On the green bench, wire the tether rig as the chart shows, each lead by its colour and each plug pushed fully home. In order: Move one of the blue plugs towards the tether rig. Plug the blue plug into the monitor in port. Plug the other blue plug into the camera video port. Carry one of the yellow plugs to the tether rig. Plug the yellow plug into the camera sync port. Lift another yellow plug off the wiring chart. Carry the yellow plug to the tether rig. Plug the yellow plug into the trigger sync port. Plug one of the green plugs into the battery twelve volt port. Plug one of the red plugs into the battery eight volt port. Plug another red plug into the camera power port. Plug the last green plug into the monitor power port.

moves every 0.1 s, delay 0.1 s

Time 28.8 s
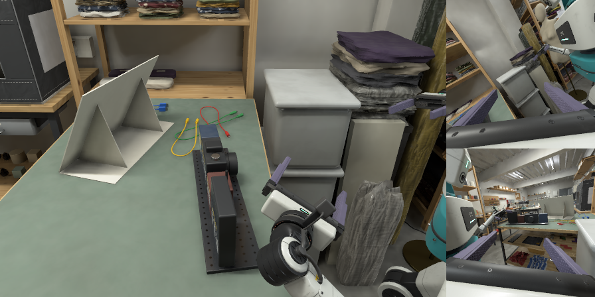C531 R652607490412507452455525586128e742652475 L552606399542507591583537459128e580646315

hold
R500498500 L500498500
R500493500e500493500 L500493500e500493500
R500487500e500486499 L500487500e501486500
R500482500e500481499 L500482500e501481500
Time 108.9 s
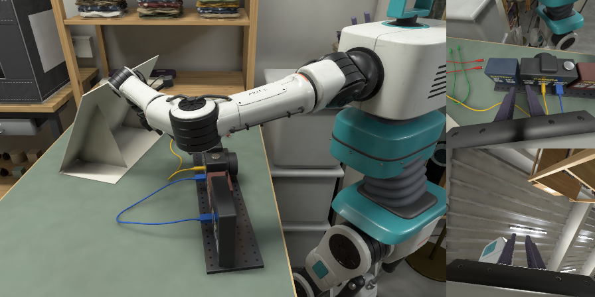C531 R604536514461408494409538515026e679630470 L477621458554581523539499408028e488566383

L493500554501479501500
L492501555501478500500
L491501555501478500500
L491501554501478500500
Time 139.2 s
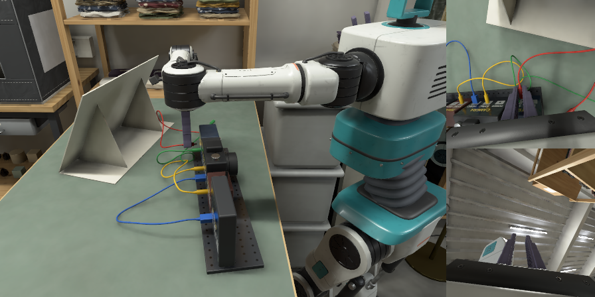C531 R604536514461408494409538515026e679631470 L473627468503598479486521597011e482557408

L502504511
L502505511
L502505510
L501503506
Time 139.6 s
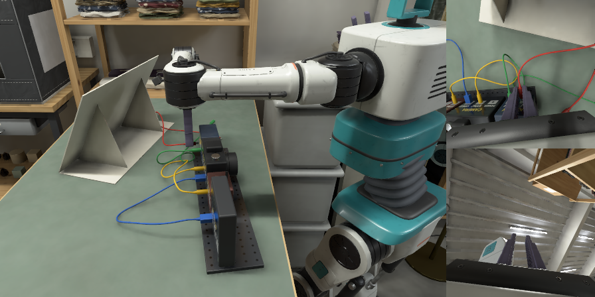C531 R604536514461408494409538515026e679631470 L474629473503598479486521597011e481558413

hold
hold
hold
L503500500
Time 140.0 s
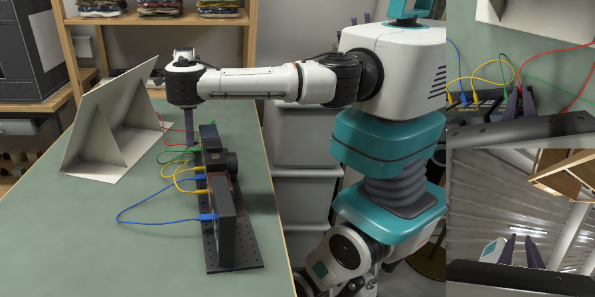C531 R604536514461408494408538515026e679631470 L475630475503598479486521597011e481558414

L506499501
L507499502
L508500502
L508500502
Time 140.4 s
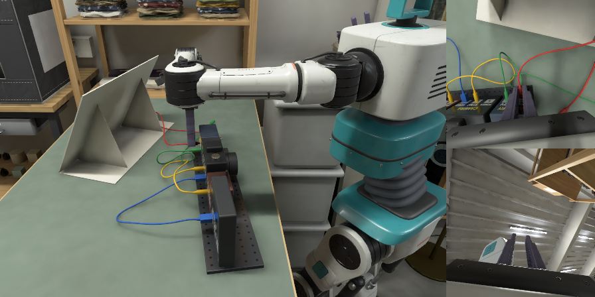C531 R604536514461408494409538515026e679631470 L476629475502598479486521597011e481558414

hold
L506500501
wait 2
L507500502
L508500502
hold
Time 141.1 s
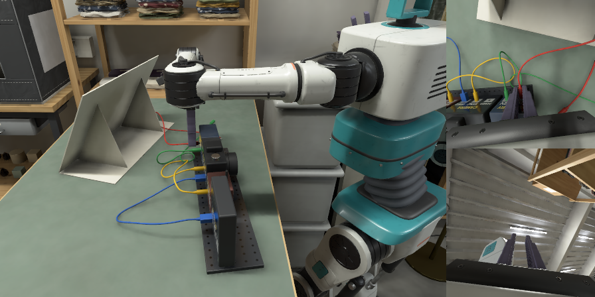C531 R604536514461408494409538515026e679631470 L476629475502598479485521597011e481558414

L508500502
hold
hold
L511500502501500495500
L514501503501499493500
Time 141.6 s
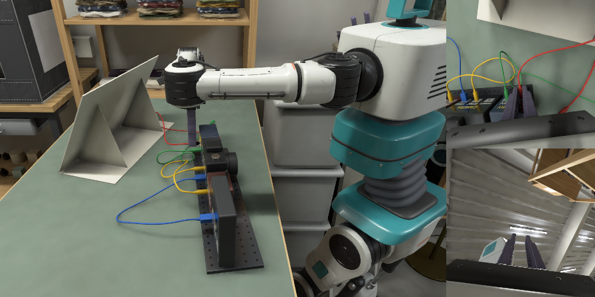C531 R604536514461408494409538515026e679631470 L476629475502598479485521597011e481558414

L511500502501499494500
L510500502501500496500
L505499501500501499500
L499499501499501502500
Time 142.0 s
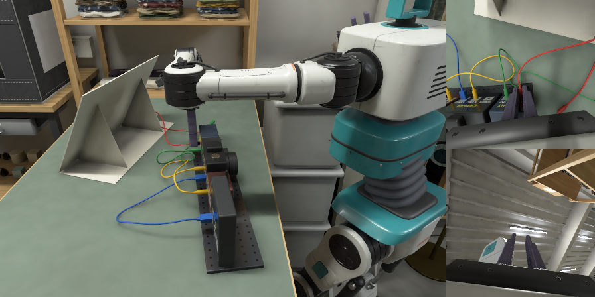C531 R604536514461408494409538515026e679631470 L477630475505598480485520597011e481558414

L498499501
hold
L499499501501500500500
hold
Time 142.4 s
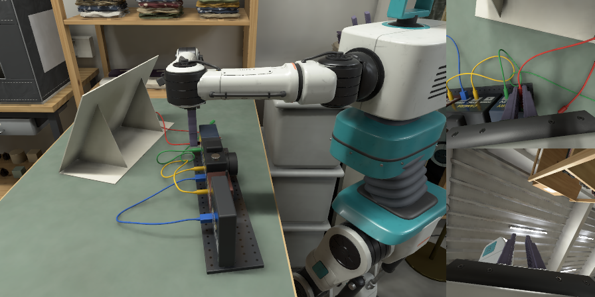C531 R605536514461408494409538515026e679631470 L477630475504598479486521597011e481558414

hold
L500499501
L501499501500500500510
hold
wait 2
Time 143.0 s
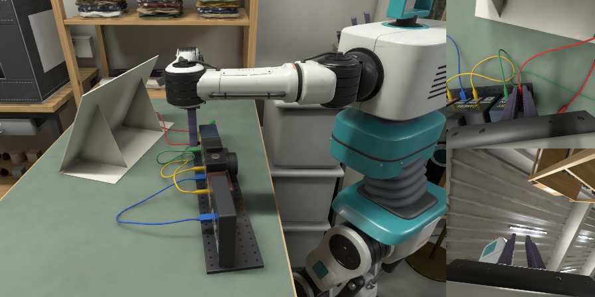C531 R604536514461408494409538515026e679631470 L477629475504598479486521597021e481558414

hold
hold
L492489501e500494500
L485476503500501500507e499489504
L491464510502507500500e500487507
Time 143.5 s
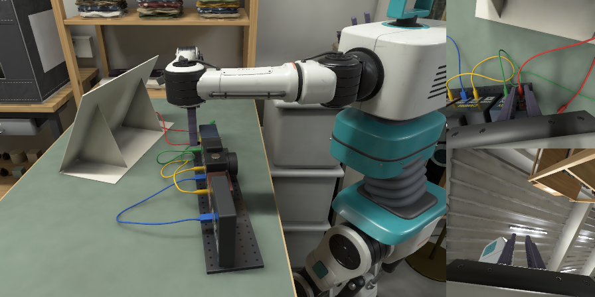C531 R604536514461408494409538515026e679630470 L476627475504598479486521597021e481557414

L503457516504514501500e500487509
Re500501500 L512454521505518501500e501484510
L517458524505519500500
L523472532505519499500
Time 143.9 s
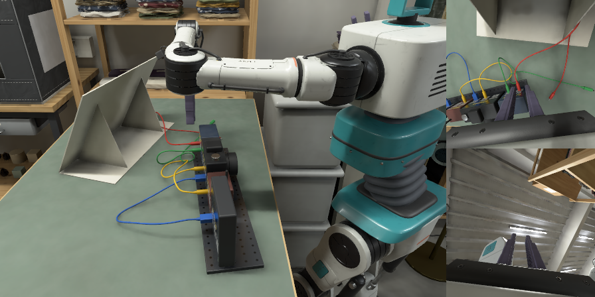C531 R604536514461408494408538515026e679630470 L476610482500599484503516599028e481551418

L527490538505519499500
L526513536505520499500
L523532531505520498500
L519543525505519497500
